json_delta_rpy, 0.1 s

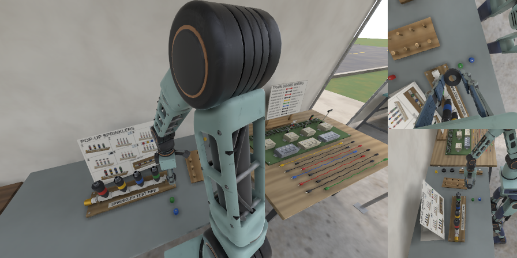R 369 90 182, 1 0 -100, -99 12 -1, 46. Base. Camera 1 106 754, 74 -27 -62, -34 -94 0

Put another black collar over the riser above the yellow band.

{"arm": {"position": {"x": 7.4, "y": 20.6, "z": 4.4}, "rotation": {"roll": 0.0, "pitch": 0.0, "yaw": 10.6}, "grip": 0.26}}
